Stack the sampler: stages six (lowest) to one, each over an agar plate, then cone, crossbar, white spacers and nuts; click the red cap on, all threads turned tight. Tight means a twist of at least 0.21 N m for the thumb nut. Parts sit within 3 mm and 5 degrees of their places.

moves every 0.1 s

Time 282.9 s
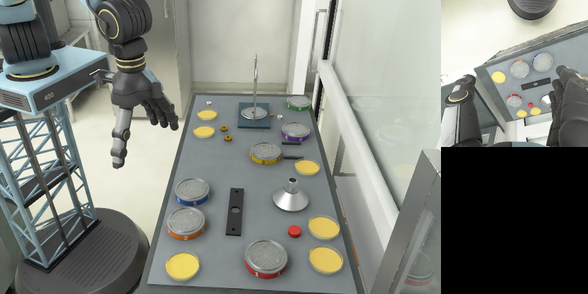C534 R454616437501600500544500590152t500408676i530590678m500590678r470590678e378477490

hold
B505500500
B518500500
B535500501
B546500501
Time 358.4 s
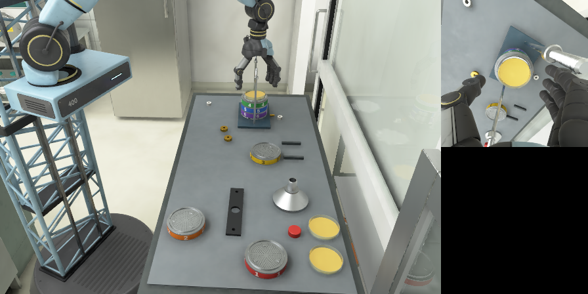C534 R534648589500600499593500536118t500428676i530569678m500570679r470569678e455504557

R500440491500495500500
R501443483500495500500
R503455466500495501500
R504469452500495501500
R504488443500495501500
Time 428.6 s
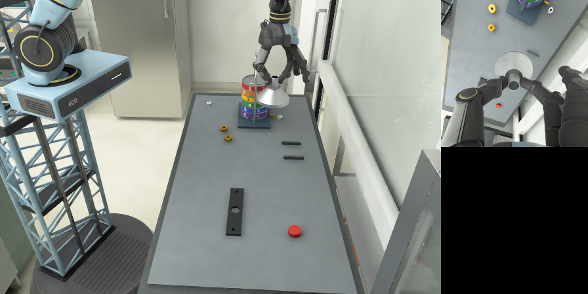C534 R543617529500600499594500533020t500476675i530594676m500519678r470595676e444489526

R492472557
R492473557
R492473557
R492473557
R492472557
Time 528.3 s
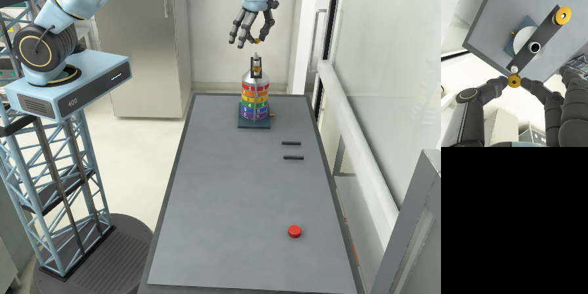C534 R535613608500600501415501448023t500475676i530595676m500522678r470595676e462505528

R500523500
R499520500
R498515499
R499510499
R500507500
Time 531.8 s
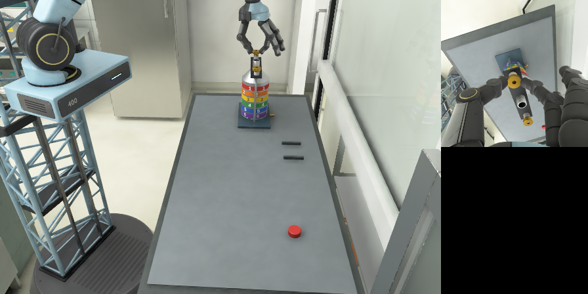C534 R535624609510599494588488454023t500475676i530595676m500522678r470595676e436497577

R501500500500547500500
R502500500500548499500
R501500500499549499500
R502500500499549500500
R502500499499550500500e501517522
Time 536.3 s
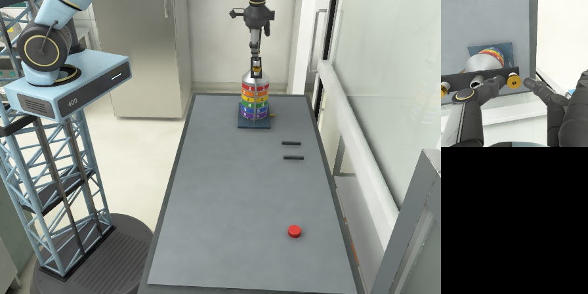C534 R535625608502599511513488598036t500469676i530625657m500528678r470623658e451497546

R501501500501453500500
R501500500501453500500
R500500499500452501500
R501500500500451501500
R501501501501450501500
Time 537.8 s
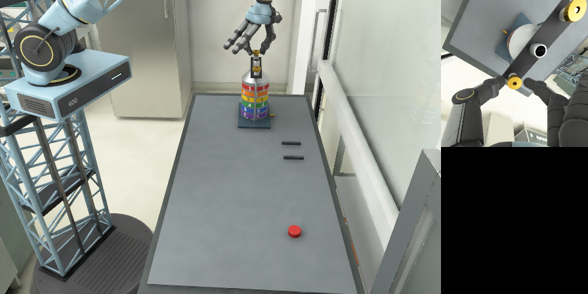C534 R535625608489599494415488448036t500469676i530625657m500528678r470623658e470516533

hold
hold
Rt500503500m500497500
Rt500505500m500496500
hold
Rt500505500m500496500
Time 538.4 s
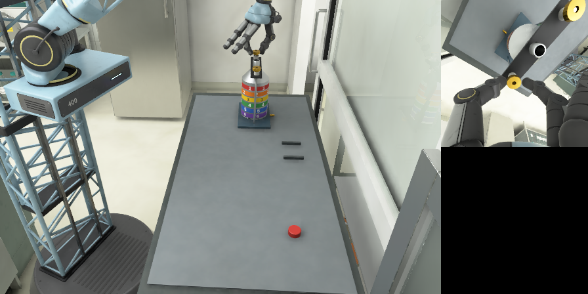C534 R535625608489599494415488448029t500473676i530625657m500525678r470623658e470515533

Rt500499500m500496500
Rt500502499m500498499r500501499
Rt500504498i500497502m500494498r500498501
Rt500508498i500493506m500491497r500494505
R500500500500505500500i500493506r500492507
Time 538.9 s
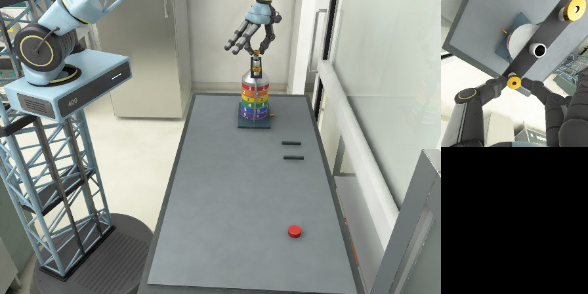C534 R535625608489599494415488449024t500474675i530620661m500522677r470617664e470516533

R500499500500514500500t500507498i500492506m500491497r500493505
R500499499500528500500t500507498i500492506m500490497r500494504
R499500499500542499500i500492506r500495503
R499499499500549499500i500492505r500493504e488485506
R499499499500551500500i500492505r500493504
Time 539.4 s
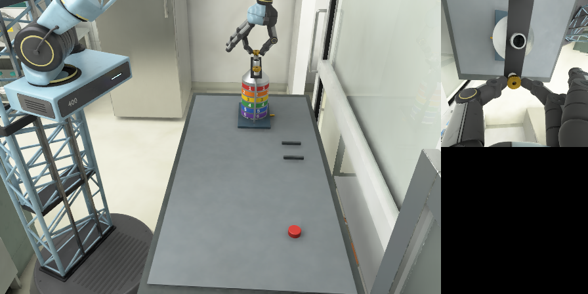C534 R535625608489599502401488510024t500475675i530608670m500522677r470607671e467511534

R499500499500550500500r500493504
R499499499500550500500i500494503m500491497r500493504
R499499499500550500500
R499500499500549500500i500495503r500496502
R499500499500548500500i500495502
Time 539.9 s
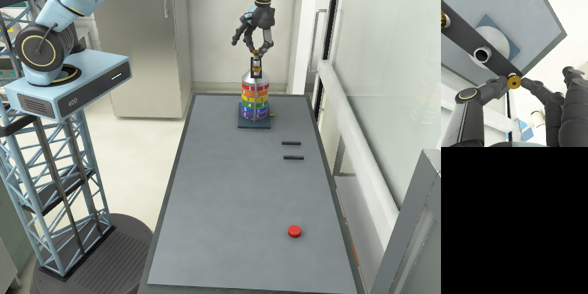C534 R535625608493599510439488579024t500475675i530601674m500522677r470599675e459504538

R499499499499547500500
R499499500499546500500r500498500
R498500500499546499500i500497501
R499499500500546499500i500498501r500497501
R499499500500546500500
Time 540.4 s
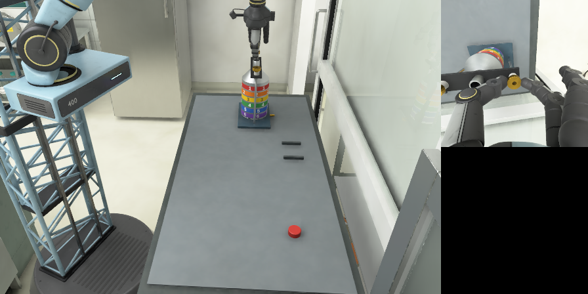C534 R535625608504599512526488596024t500475675i530595676m500522677r470595676e451497546

R499499500500545500500
R499500500499545499500
R499499500499544499500e482495529
R500499500499544500500
R500499500499544500500
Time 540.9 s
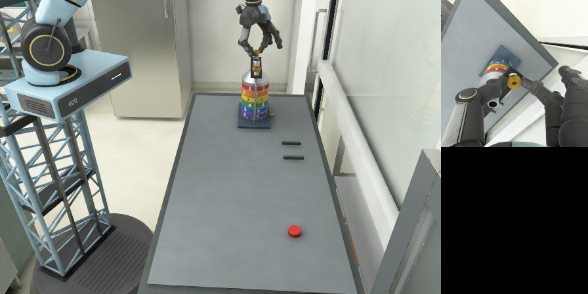C534 R535625608510599505587488547024t500475675i530595676m500522677r470594676e442494559

R500499500499544499500
R500499501499544499500
R500499500500544499500
R500499500500544499500
R500499500499545499500
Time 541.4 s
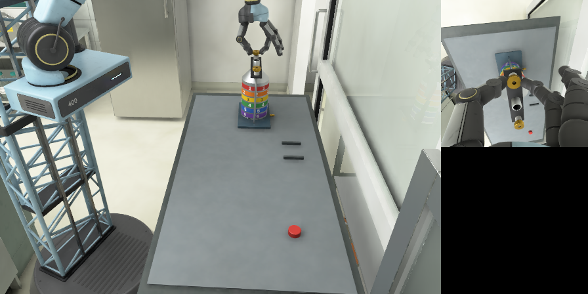C534 R535625609511599496595488471024t500475675i530595676m500522677r470594676e437495572

R501499500499546500500
R501499500500547500500
R501499500500547499500
R501499500499548499500
R501499500499549500500
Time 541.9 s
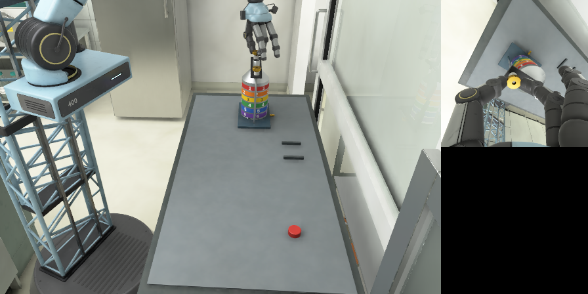C534 R535625609504599489540488409024t500474676i530595676m500522677r470594676e435501585

R501499499499550500500
R501499499500550500500e500516520
R501499499500550499500
R501499499500551499500
R501499498499551500500
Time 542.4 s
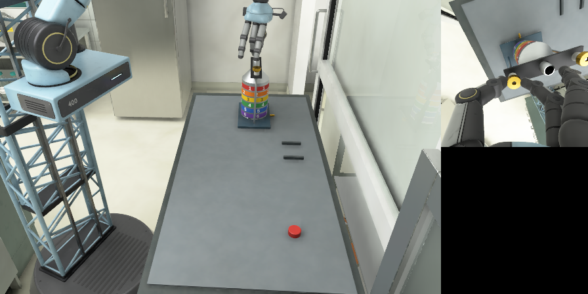C534 R535626608494599490453489413024t500475676i530595676m500522677r470594676e435509595

R500499499500550500500
R500499499500546500500
R500499498500538500500
R500499499500528500500
R500499499500516500500
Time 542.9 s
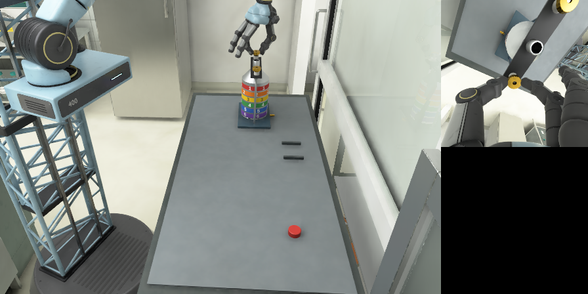C534 R535626608489599496408488462024t500475675i530595676m500522677r470594676e436513598

hold
hold
R500499499500498500500m500492497
R500499499500495500500t500502499m500497499
R500499499500488500500t500499500m500501500
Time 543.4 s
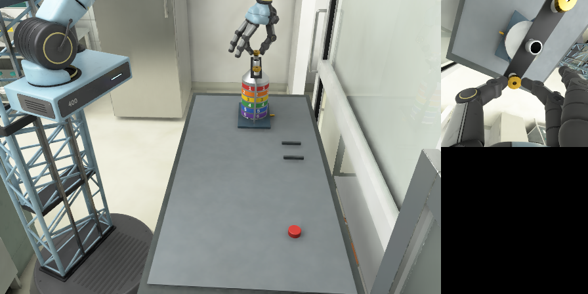C534 R535626608489599496409488459025t500475675i530595676m500523678r470594676e437514598

R499499499500479500500
R499499499500466500500t500499500
R499499501500455501500t500499500m500501500
R499500501500449501500t500498500m500503500e498491492
R499500500500448500500t500497500
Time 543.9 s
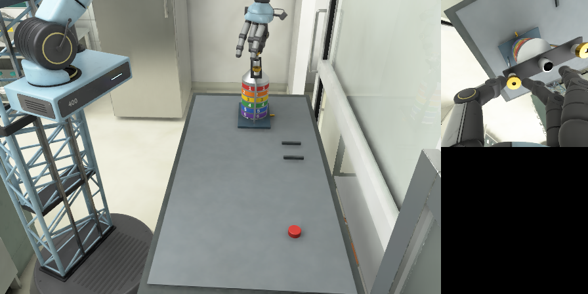C534 R535626608494599489458488410030t500472676i530595676m500525678r470594676e436510595

R499500500500449500500
R499499500500450500500
R499500499500450500500i500515492m500501500r500515492
R499500500501450501500i500517491m500502500r500520489
R498499500500451501500i500517490r500522486
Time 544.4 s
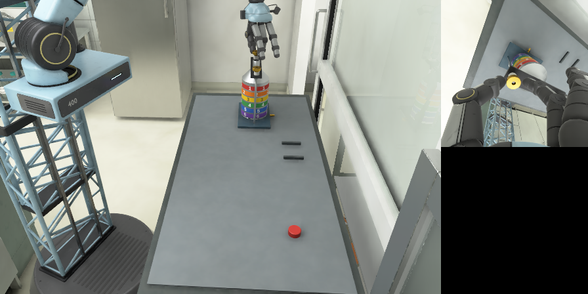C534 R535626608504599489546488412034t500470676i530608669m500528678r470609668e435503587

R499499499500452500500i500516489r500515489
R499500499501452500500t500499500i500513490r500511491
R499500499501453501500i500509492r500507494
R499500499501454501500i500504496
R499500499500455500500i500505496e505491477
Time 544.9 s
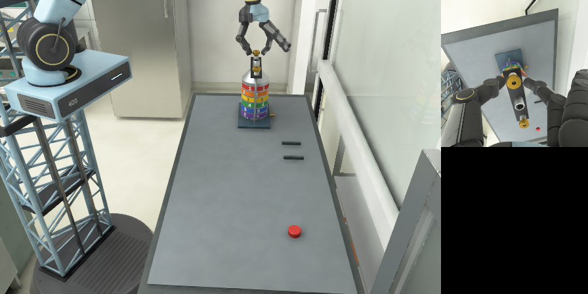C534 R535626609511599496596488476036t500469676i530620661m500528678r470623658e437496574

R499499499501456500500i500505496r500502499
R499500499501456501500i500505496
R501499498501456501500i500501499
R501500499501457500500
R500500499501457500500
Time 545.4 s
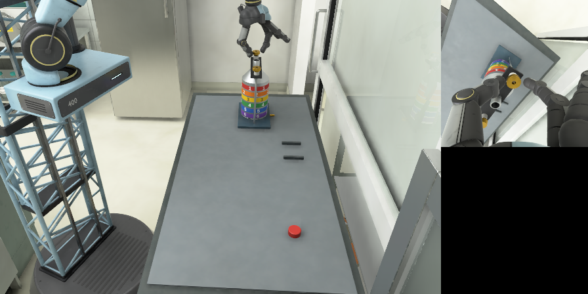C534 R535625609511599506584488552036t500469676i530624657m500528678r470625657e442494561

R499500499500456501500
R500500498500456501500
R500500499501456501500e514506478
R501500499501456501500
R500500500501455501500
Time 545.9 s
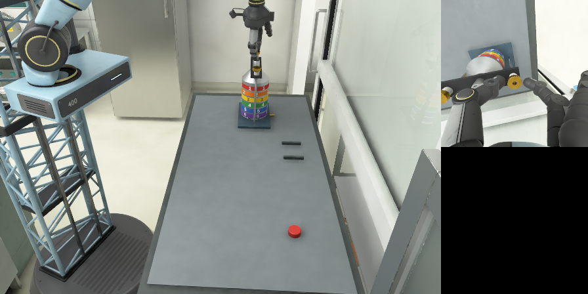C534 R535625608503599511521488597036t500469676i530624657m500528678r470625657e449496549

R501500500501454500500
R501500499501453500500
R501500499500453500500
R500501500500452501500
R501500501500451501500
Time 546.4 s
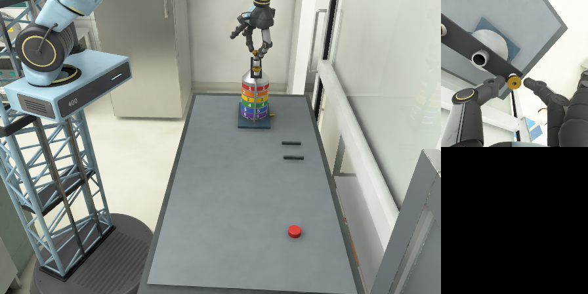C534 R535625608493599510440488579036t500469676i530624657m500528678r470625657e458503539

R501500500501450501500
R500500500501450501500
R500500500500450500500
R500500501500450500500
R500500501500450500500
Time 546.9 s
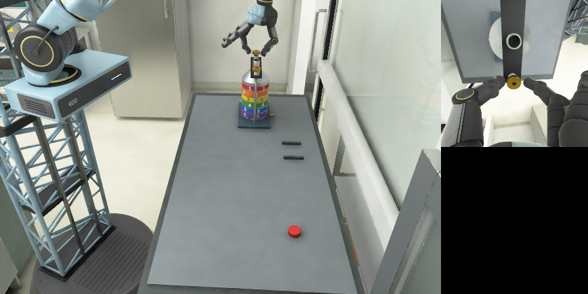C534 R535625608488599501401488502036t500469676i530624657m500528678r470625657e466511534

R500500501500452500500
R500500501500460500500
R500500501500470500500
R499500500500482501500
R500500499500492500500
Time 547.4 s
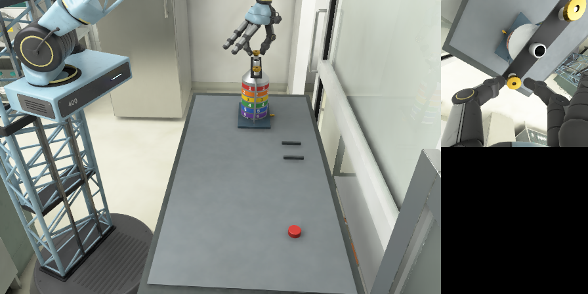C534 R535625608489599494415488448036t500469676i530624657m500528678r470625657e470516533

hold
hold
hold
Rt500504500m500497500
Rt500505500m500496500
Rm500496500
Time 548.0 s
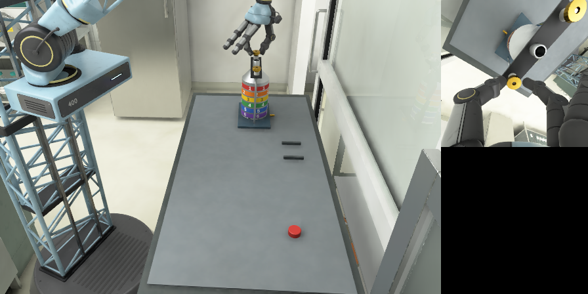C534 R535625608490599494415488448030t500472676i530624657m500526678r470625657e470516533

Rt500505500m500496500
Rt500501500m500499500
R499500500t500502499i500499501m500497499r500499501
Rt500505498i500495504m500493497r500495504
Rt500506498i500493506m500491497r500491508
R499499500500506500500t500507498i500493506
R499499500500515500500i500492506m500492498r500492506
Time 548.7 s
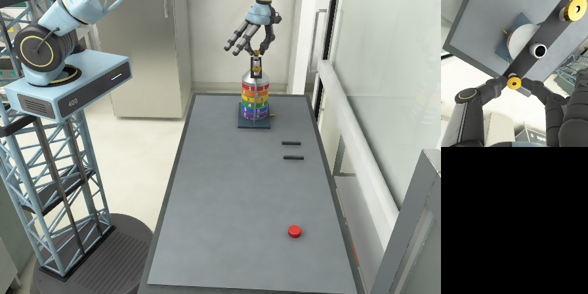C534 R535625608490599495414488450025t500474675i530619662m500522677r470618663e470515533

R499499500500528500500t500507498i500492506m500491498r500492506
R500500499500541500500i500492506r500492506e492489506
R499500499500549500500t500508498i500492505r500492505
R499499499500551500500r500495503
R499500499500550500500
